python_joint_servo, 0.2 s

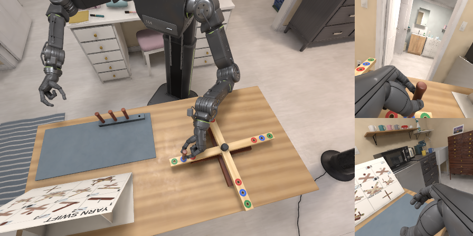R joints 80 54 -96 88 46 -17 110, 672 -212 172, 35 74 -58, 91 -43 0, 44, tips 12 11 104, 20 68 105, 5 68 105, -8 34 55, -17 33 50. L joints 16 40 -3 98 21 -51 90, 626 385 148, 69 -44 -58, -53 -85 1, 5, tips 13 -27 104, 13 -50 105, 6 -38 52, -9 -35 47, -18 -36 43. Torso joints 738. Base. Camera 807 435 767, -44 -21 -88, -45 89 1
right.servo_j([1.393, 0.948, -1.670, 1.531, 0.799, -0.303, 1.923])
right.gripper.move(0.044)
right.move_thumb(0.012, 0.011, 0.104)
right.move_index(0.020, 0.068, 0.105)
right.move_middle(0.005, 0.068, 0.105)
right.move_ring(-0.008, 0.034, 0.055)
right.move_little(-0.017, 0.033, 0.050)
left.servo_j([0.286, 0.695, -0.057, 1.718, 0.366, -0.899, 1.567])
left.gripper.move(0.005)
left.move_thumb(0.013, -0.027, 0.104)
left.move_index(0.013, -0.050, 0.105)
left.move_middle(0.006, -0.038, 0.052)
left.move_ring(-0.009, -0.035, 0.047)
left.move_little(-0.018, -0.036, 0.043)
torso.move(0.738)
base.move(0.000, 0.000, 0.000)

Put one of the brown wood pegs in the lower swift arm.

right.move_thumb(0.012, 0.012, 0.104)
right.move_ring(-0.008, 0.034, 0.054)
left.servo_j([0.279, 0.685, -0.059, 1.705, 0.356, -0.881, 1.565])
left.gripper.move(0.000)
left.move_thumb(0.014, -0.040, 0.100)
left.move_index(0.015, -0.037, 0.100)
